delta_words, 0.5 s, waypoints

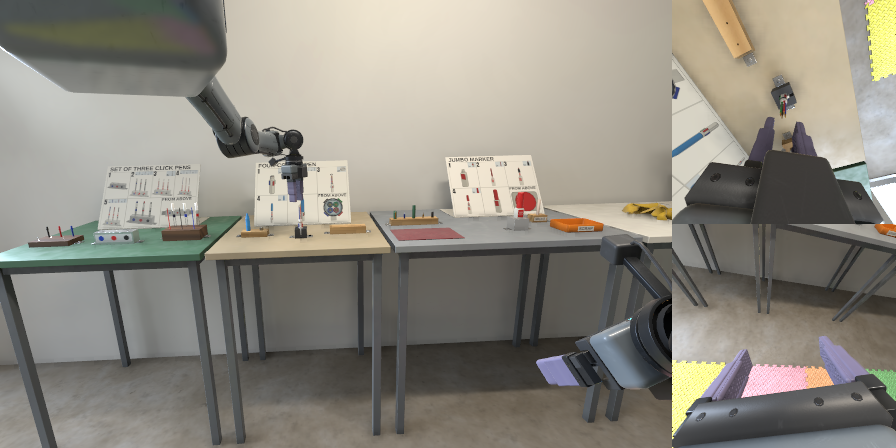R 301 257 355, 7 65 76, 94 -30 17, 94. L -152 191 1214, 1 100 1, -51 1 -86, 28. Base. Camera 340, -1 24 97, 100 2 0

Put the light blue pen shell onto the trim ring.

R left 1 tipaway 0 L left 93 down 8 away 13 ccw 33 B500500500
